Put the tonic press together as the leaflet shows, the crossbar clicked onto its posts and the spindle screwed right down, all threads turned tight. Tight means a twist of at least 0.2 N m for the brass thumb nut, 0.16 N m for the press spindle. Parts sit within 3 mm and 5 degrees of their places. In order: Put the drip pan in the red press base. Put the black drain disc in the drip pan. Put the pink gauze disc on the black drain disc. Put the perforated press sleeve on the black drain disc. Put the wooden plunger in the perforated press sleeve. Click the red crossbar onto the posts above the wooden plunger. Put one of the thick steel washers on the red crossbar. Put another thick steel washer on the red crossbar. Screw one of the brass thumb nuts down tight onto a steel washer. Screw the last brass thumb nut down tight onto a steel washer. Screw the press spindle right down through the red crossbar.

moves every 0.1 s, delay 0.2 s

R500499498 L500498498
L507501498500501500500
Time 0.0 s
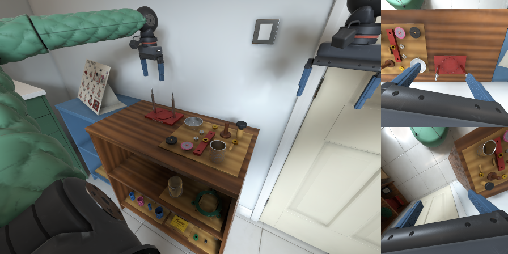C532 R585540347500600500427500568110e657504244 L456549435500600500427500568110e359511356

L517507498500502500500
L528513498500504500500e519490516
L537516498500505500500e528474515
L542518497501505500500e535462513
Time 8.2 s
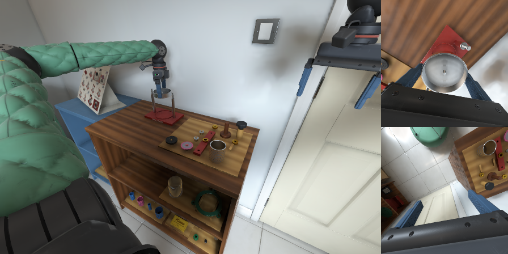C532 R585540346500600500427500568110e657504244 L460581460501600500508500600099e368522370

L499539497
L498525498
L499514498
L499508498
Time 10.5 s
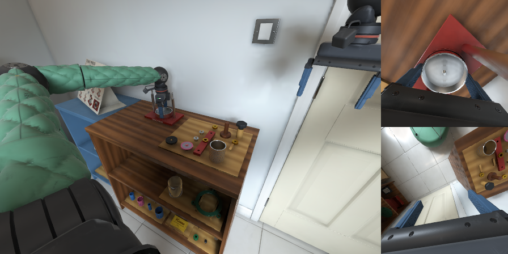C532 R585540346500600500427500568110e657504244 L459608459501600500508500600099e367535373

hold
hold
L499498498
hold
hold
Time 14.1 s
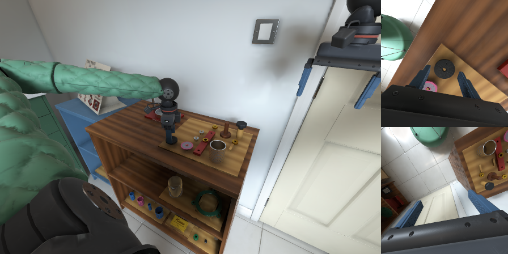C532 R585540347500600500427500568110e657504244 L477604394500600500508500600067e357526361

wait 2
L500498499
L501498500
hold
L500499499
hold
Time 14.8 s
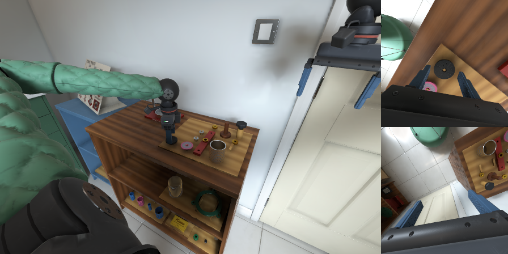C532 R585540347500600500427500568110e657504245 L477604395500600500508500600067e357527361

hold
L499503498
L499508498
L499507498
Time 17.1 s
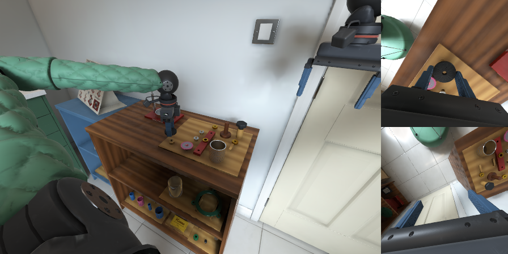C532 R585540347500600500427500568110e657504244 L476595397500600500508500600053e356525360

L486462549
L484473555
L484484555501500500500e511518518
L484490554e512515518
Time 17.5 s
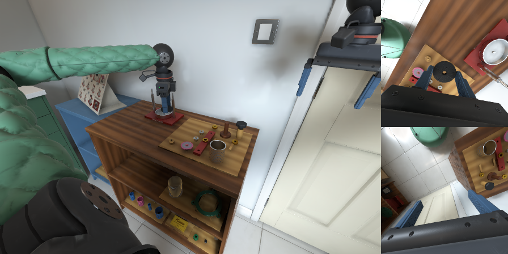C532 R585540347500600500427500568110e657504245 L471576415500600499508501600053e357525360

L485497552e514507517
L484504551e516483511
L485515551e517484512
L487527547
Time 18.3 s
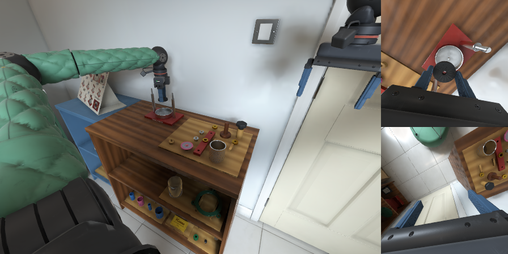C532 R585540347500600500427500568110e657504244 L460587457500600499508501600053e366527370

L499523498
L499514497
L499507498
hold
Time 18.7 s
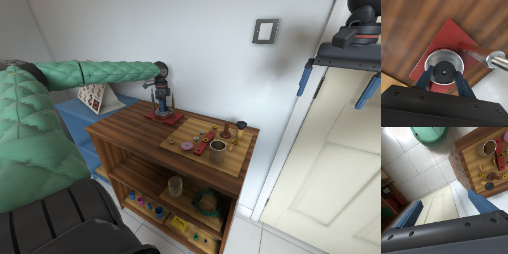C532 R585540346500600500427500568110e657504244 L460602459500600500508500600053e367533372

hold
hold
hold
hold
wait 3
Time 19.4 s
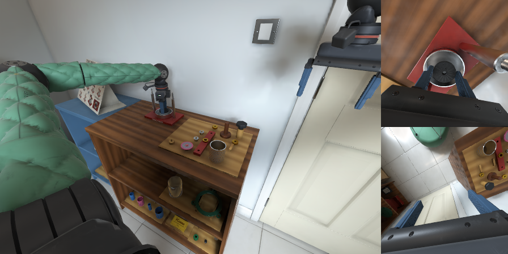C532 R585540346500600500427500568110e657504244 L460604459500600500508500600053e367533373

L498498497
hold
L498497497
L498497497
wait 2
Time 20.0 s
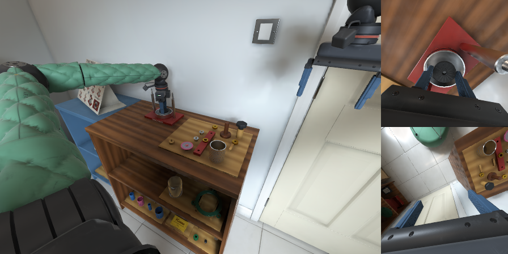C532 R585540346500600500427500568110e657504244 L459603459500600500508500600053e367534373

hold
L498499498
L498501498
L498503498
L499503497
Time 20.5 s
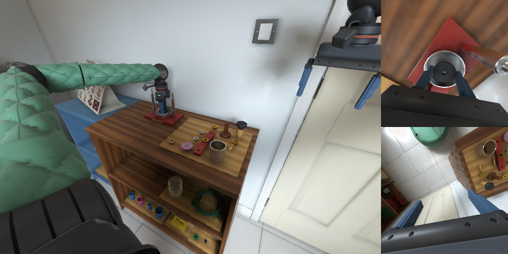C532 R585540346500600500427500568110e657504244 L459604459500600500508500600053e367534373

L499503497
L499503498
L498503498
L498503498
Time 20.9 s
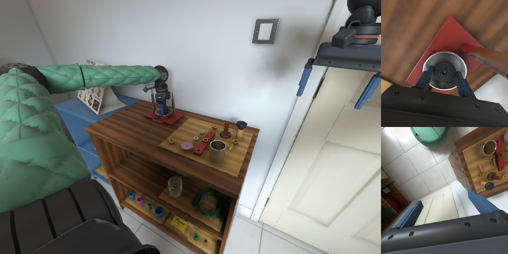C532 R585540346500600500427500568110e657504244 L459606459500600500508500600053e367535373

L499503498
L499503498
hold
hold
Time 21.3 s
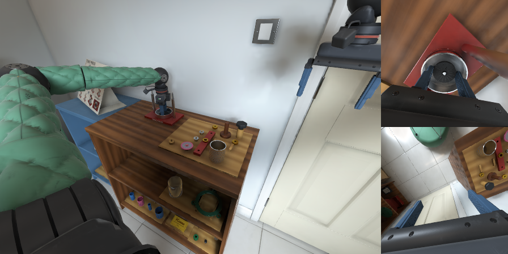C532 R585540346500600500427500568110e657504244 L459608459500600500508500600053e367535373

L499498498
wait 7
L499498498500500500510
L499498498500500500508
hold
hold
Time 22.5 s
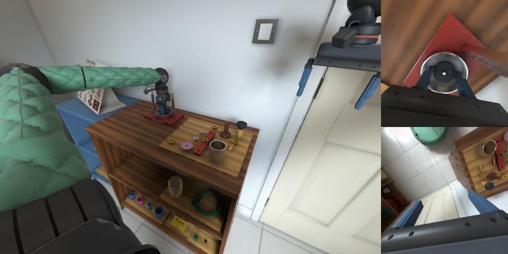C532 R585540347500600500427500568110e657504244 L459609459500600500508500600053e367535373

L499495497
L498485497
L498473497
L498456497
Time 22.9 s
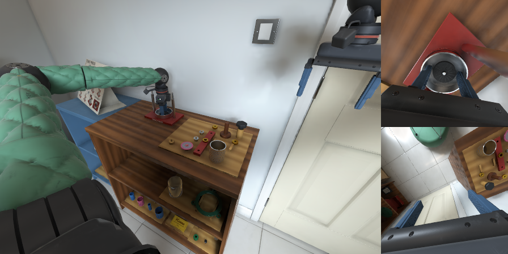C532 R585540346500600500427500568110e657504244 L459608459500600500508500600061e367535373

L499443496
L502435491
L506438483
L513447469
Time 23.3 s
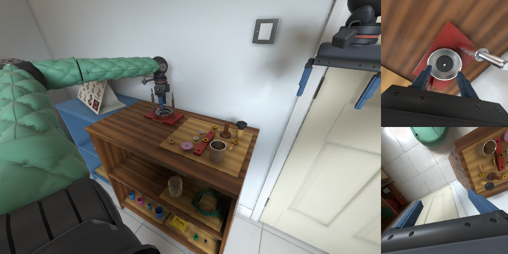C532 R585540346500600500427500568110e657504244 L459592459500600500508500600061e367530371

L519459457500500500506
L523474449
L526486442
L527498440
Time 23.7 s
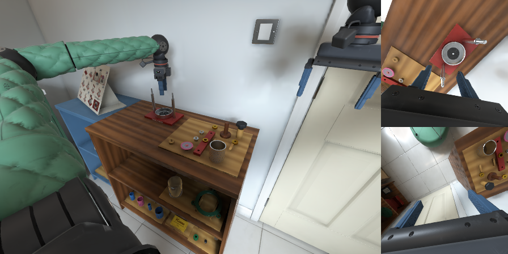C532 R585540346500600500427500568110e657504244 L465570448500600501508499600061e365523368

L527504440
L527509440
L527513441
L526520443
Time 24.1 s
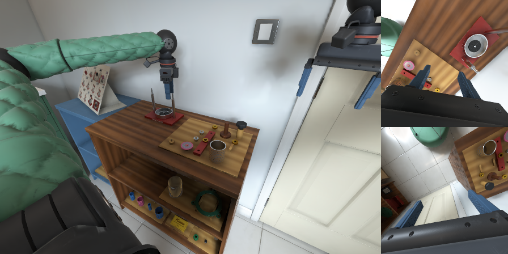C532 R585540347500600500427500568110e657504244 L476568423500600501508499600067e363523366

L525526446
L523535450
L520543456
L514548468
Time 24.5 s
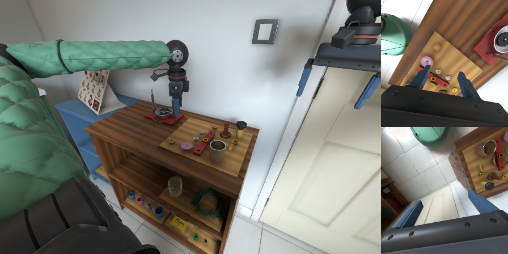C532 R585540347500600500427500568110e657504244 L487576400500600501508499600067e365520367

L509549478
L505541487
L502528493
L501516497
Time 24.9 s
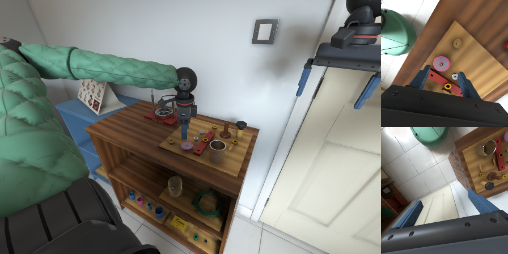C532 R585540347500600500427500568110e657504245 L493596386499600501508499600067e370518371

L500509498
hold
hold
hold
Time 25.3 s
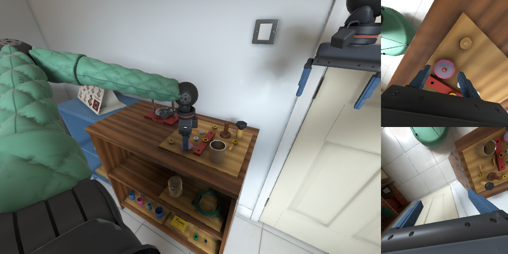C532 R585540347500600500427500568110e657504244 L494605385500600500508500600067e372519373

L499499499
L499500499
L500503499
L500507499
L500506499
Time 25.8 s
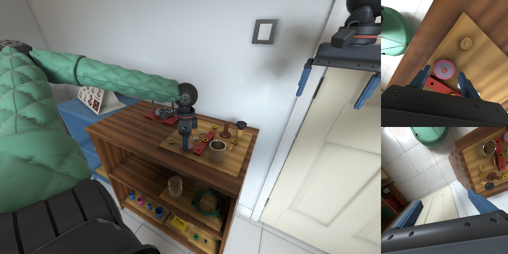C532 R585540347500600500427500568110e657504244 L494605385500600500508500600067e372520373

L499503499
hold
L499499498
hold
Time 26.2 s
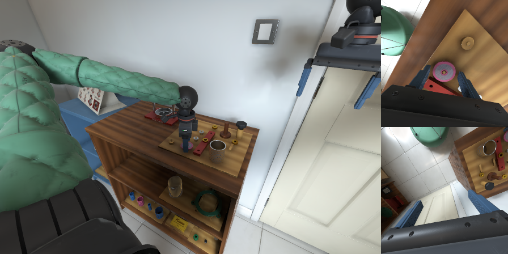C532 R585540347500600500427500568110e657504244 L494608385500600500508500600067e373520374

hold
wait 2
L500499500
hold
hold
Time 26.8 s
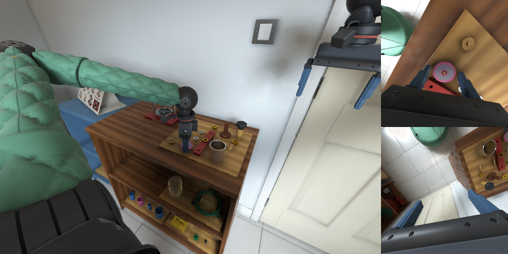C532 R585540347500600500427500568110e657504244 L494609385500600500508500600067e372520374

hold
L499498499500500500482
hold
hold
hold
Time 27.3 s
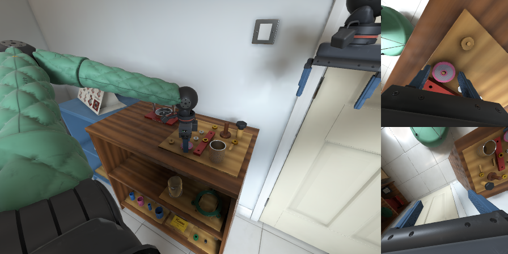C532 R585540347500600500427500568110e657504244 L494609385500600500508500600066e373520374

hold
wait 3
L499486499
L498473502
L494459511
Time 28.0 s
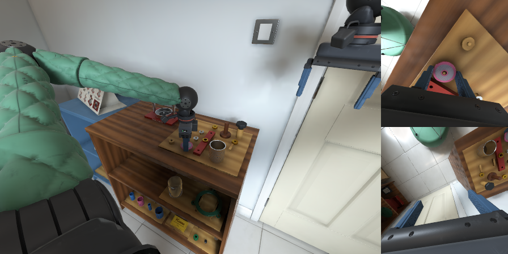C532 R585540347500600500427500568110e657504244 L494608385500600500508500600053e373520374

L489452521
L484452532
L480457539500500500500
L477463546
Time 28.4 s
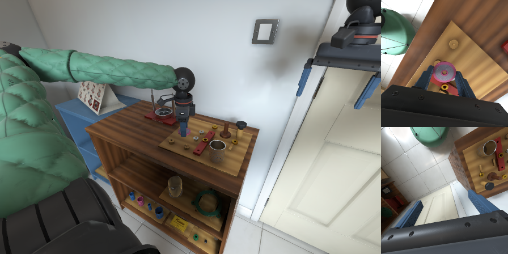C532 R585540347500600500427500568110e657504245 L491591392500600500508500600053e368520370

L476468549
L474472551
L474475551
L474477552
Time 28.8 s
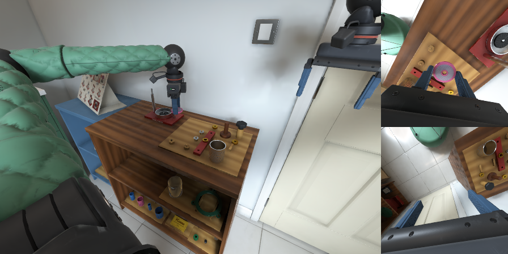C532 R585540347500600500427500568110e657504244 L482577412501600499508501600053e364524367

L474479552
L473485553
L472493554
L475509551
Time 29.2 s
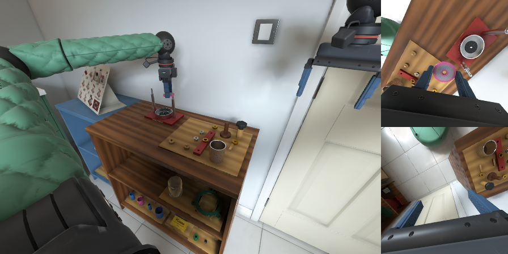C532 R585540347500600500427500568110e657504244 L471568435501600499508501600053e364522367

L477524546
L484541532
L490553519
L495557507
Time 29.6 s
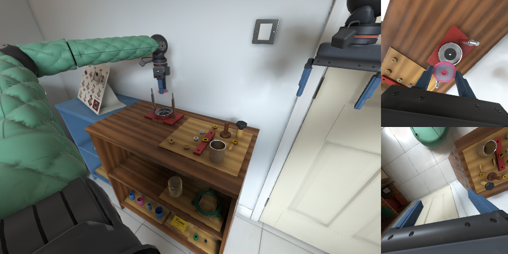C532 R585540347500600500427500568110e657504244 L461574456501600499508501600053e367521369

L498552500
L499538497
L499526497
L499514498
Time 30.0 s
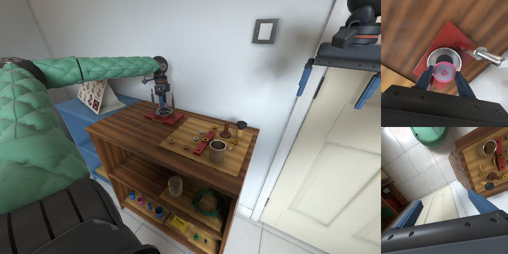C532 R585540346500600500427500568110e657504244 L460597459500600500508500600053e367531372

L499508498
L499503498
hold
hold
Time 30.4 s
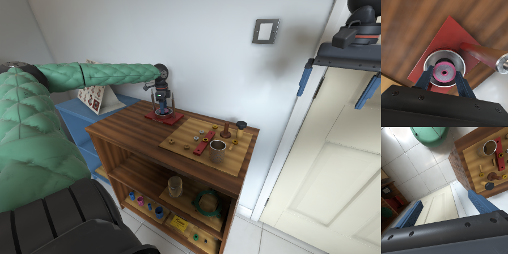C532 R585540346500600500427500568110e657504244 L460604459500600500508500600053e367534373

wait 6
L498497497
hold
hold
hold
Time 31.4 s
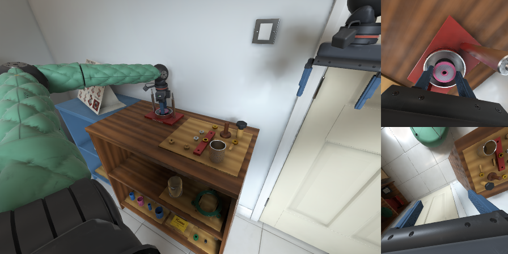C532 R585540346500600500427500568110e657504244 L460604459500600500508500600053e367534373

L498499497
L498500497
L498502497
L498503498
L498504498
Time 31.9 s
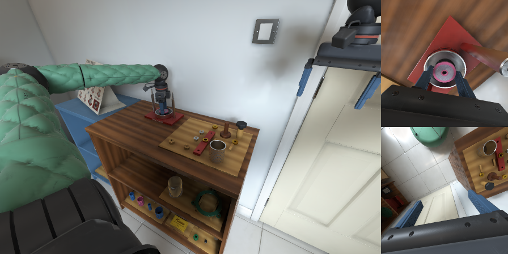C532 R585540346500600500427500568110e657504244 L459604459500600500508500600053e367535373

L498504498
L498503497
hold
hold
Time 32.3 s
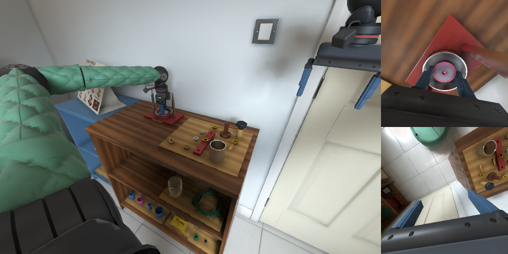C532 R585540346500600500427500568110e657504244 L459607459500600500508500600053e367536373

hold
L499498498500500500500
hold
hold
hold
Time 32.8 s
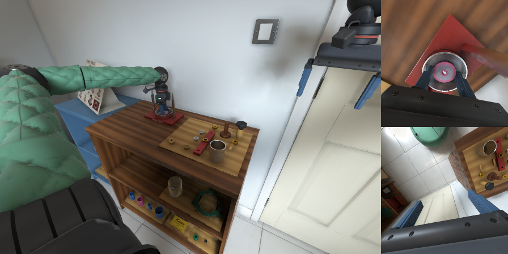C532 R585540347500600500427500568110e657504244 L459607459500600500508500600053e367536373

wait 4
L499498497500500500510
L499498497500500500508
hold
hold
L499496498
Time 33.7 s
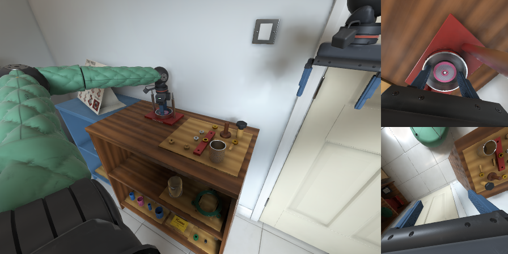C532 R585540346500600500427500568110e657504244 L460607459500600500508500600063e367536373

L498486498
L498474498
L498457497
L499443496
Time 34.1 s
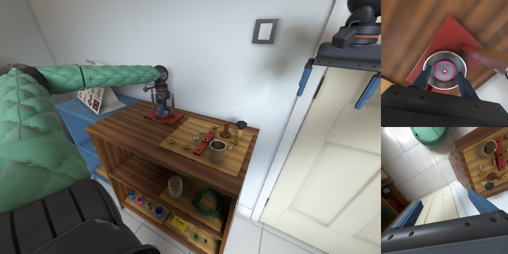C532 R585540346500600500427500568110e657504244 L459604459500600500508500600061e367535373

L504437490
L511439483
L520448470
L528461459499500500517
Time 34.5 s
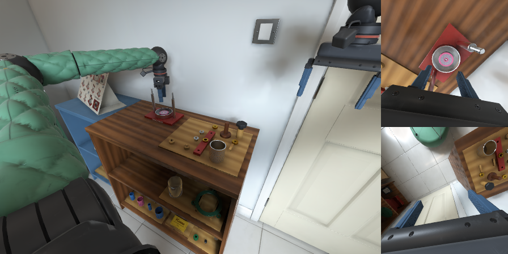C532 R585540346500600500427500568110e657504244 L461581457501600501508499600061e367528371

L533476452
L536488449
L538496446
L538502446
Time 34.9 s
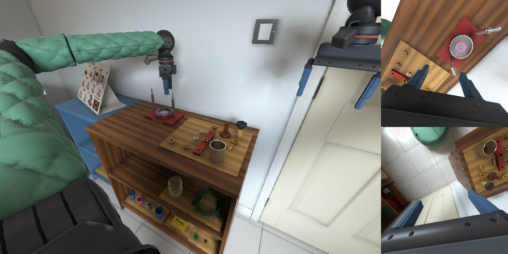C532 R585540347500600500427500568110e657504244 L473567440500600500508500600078e368518369

L538506446
L539509445
L539510446
L539510446
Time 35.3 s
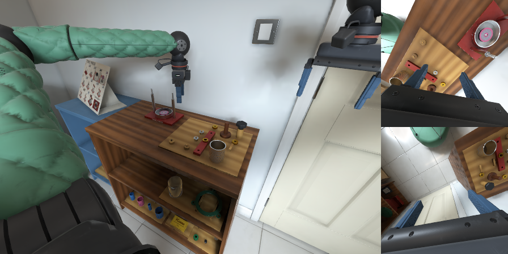C532 R585540347500600500427500568110e657504244 L489569417500600500508500600078e371510368

L538510446
L538510447
L538513447
L537516449
